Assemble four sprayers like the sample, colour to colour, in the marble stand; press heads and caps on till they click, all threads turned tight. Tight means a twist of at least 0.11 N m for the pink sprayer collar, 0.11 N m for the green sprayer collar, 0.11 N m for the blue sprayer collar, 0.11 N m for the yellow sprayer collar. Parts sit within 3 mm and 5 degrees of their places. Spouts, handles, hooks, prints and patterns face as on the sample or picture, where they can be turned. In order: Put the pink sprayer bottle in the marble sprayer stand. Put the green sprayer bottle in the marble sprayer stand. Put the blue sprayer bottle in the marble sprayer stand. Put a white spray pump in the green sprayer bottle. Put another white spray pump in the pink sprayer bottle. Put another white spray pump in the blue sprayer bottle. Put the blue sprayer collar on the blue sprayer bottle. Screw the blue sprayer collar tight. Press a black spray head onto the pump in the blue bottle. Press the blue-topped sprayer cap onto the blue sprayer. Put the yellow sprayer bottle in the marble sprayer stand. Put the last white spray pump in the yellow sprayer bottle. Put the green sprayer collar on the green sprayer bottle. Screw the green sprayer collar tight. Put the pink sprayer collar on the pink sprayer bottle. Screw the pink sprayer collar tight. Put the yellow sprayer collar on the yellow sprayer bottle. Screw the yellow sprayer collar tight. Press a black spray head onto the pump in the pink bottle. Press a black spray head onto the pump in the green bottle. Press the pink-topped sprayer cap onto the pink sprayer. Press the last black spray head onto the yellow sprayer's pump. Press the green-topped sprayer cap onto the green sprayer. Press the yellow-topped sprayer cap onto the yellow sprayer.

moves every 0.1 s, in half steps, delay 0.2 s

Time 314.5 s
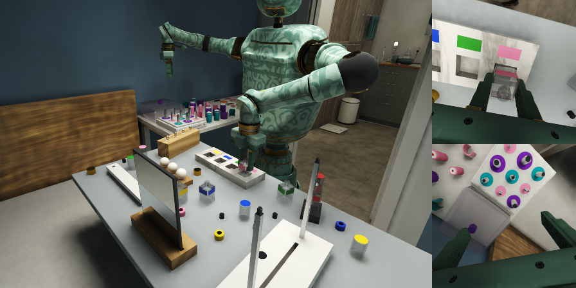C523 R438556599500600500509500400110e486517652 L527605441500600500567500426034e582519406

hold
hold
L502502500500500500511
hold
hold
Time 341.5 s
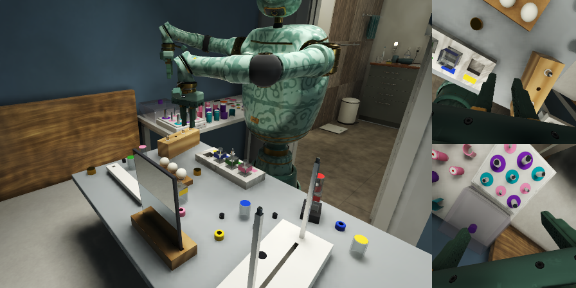C523 R438556599500600500509500400110e486517652 L470582478501600500414501550026e529523437

L426518542
L451524529
L473524513
L488520503
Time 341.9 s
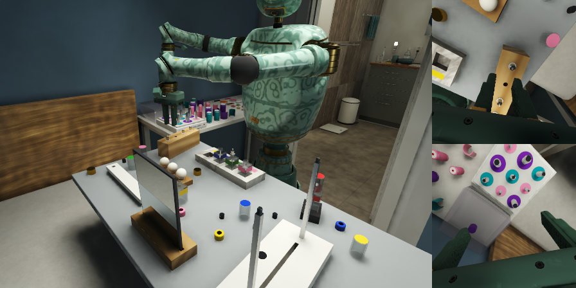C523 R438556599500600500509500400110e486517652 L456585486501600500414501550026e521525452

L498514500
hold
hold
hold
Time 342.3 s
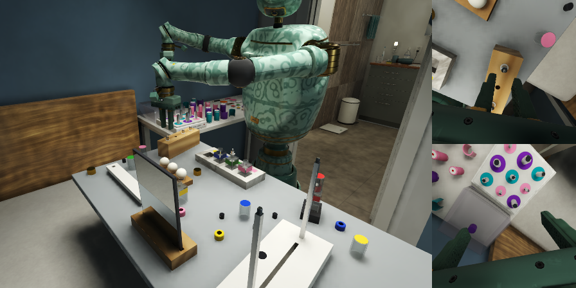C523 R438556599500600500509500400110e486517652 L453588487500600500414500550026e519528458

L500520498500500500504
L500542496
L500548498
L500542498
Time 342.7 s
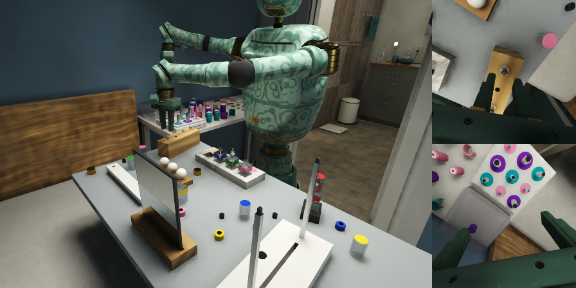C523 R438556599500600500509500400110e486517652 L453593487500600500414500550030e519531458

L502530500
L500516500
L500508500
hold
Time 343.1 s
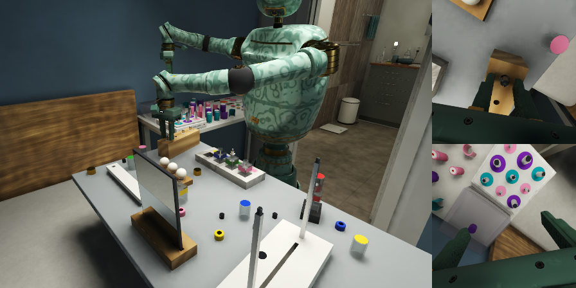C523 R438556599500600500509500400110e486517652 L453600487500600500414500550030e519535460

hold
hold
L502498500500500500470
hold
hold
